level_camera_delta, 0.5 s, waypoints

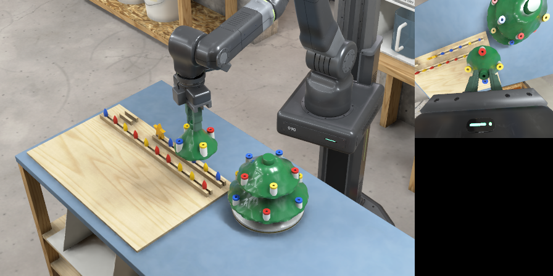R -78 1040 1354, 0 100 0, 47 0 -88, 24. Base. Camera 1298, -3 63 78, 100 4 0

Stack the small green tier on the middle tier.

R634443463500513500476 B500500500
